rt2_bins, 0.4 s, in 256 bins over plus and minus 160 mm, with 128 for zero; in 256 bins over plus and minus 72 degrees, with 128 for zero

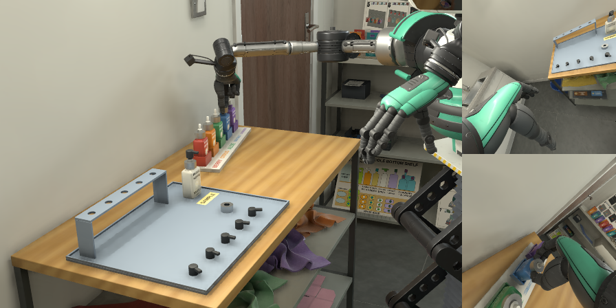R 539 -552 109, 1 0 -100, -22 -97 0, 23, tips 14 27 124, 23 65 125, 6 65 125, -10 42 56, -22 42 51. L 371 364 275, 0 0 -100, -100 0 0, 96, tips 15 12 123, 21 -106 124, 4 -106 125, -13 -107 122, -28 -104 102. Base. Camera 797 1288 636, -14 -93 -34, -99 16 -3

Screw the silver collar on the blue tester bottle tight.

0 128 128 128 128 128 123 234 128 128 128 128 128 128 128 128 128 128 128 128 128 128 128 128 128 128 128 128 128 0 128 128 128 128 128 128 128 128 128 128 128 128 128 128 128 128 128 128
